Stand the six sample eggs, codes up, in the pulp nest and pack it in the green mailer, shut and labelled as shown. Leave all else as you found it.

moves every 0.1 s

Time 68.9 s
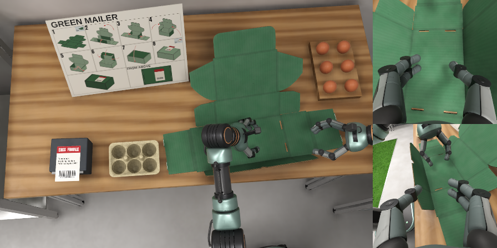C573 R605804323417555502505504600049t500466646i512533647m488533646e670805252 L558821333558579518515511402057t500538646i512464647m488464647e531797246

R523542481517475498500t500513497i500490498m500490498
R512545488516476500500t500505499i500497499m500497499 L498499498500500500500
R504531495510484500500t500498500i500501500m500500501 L499500499
R500511498
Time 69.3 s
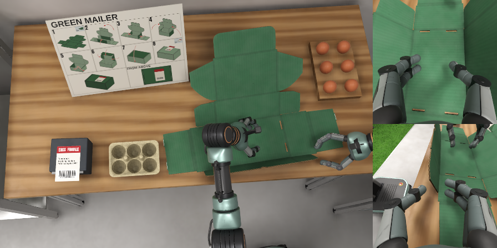C573 R612820318419557488474484595038t500473644i512528646m488528646e671806248 L558821333558579518515511402057t500538646i512464647m488464647e531796246

hold
Ri500501501m500501500
hold
hold
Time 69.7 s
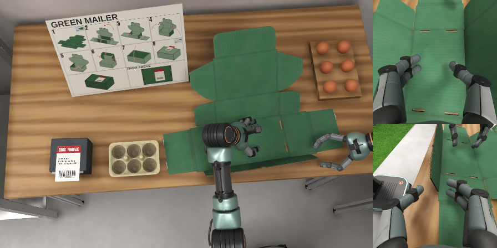C573 R612821318419558487473483595045t500469645i512531647m488530647e671806248 L558821333558579518515511402057t500538646i512464647m488464647e531796246

hold
L498499500
hold
hold
hold
